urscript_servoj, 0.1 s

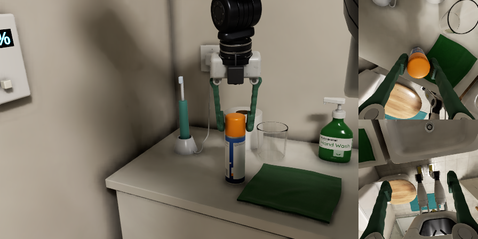R joints 168 -6 -98 89 -76 49 -172, 427 60 392, 0 0 -100, 0 -100 0, 124. L joints -4 125 10 106 -50 12 148, 528 568 147, 17 7 -98, 34 -94 0, 46. Torso joints 430. Camera -144 325 408, 82 47 -33, 48 -87 -6
servoj([2.9379, -0.1021, -1.7105, 1.5554, -1.3330, 0.8514, -3.0105]) # right
rq_move(0) # right
servoj([-0.0676, 2.1860, 0.1808, 1.8529, -0.8646, 0.2012, 2.5816]) # left
rq_move(160) # left
set_torso([0.430])

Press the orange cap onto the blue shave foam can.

servoj([2.9388, -0.1086, -1.7167, 1.5436, -1.3336, 0.8558, -3.0190]) # right
servoj([-0.0916, 2.1787, 0.1806, 1.8454, -0.8488, 0.1961, 2.5761]) # left
rq_move(183) # left
